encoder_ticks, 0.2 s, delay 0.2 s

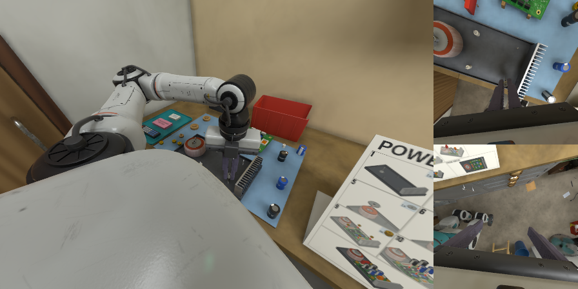R joints 30 117 -7 120 123 -99 24, 275 -416 216, 0 0 -100, 0 -100 0, 128. L joints 87 76 -78 139 -84 97 -68, 296 282 65, 0 0 -100, 76 -65 0, 10. Torso joints 363. Base. Head 58 42. Camera 115 71 439, 40 63 -67, 84 -54 0
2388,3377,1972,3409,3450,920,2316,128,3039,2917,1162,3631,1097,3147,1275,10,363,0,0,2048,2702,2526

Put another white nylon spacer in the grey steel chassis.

2388,3377,1972,3409,3450,920,2316,128,3010,2921,1145,3635,1059,3122,1272,0,363,0,0,2048,2701,2526
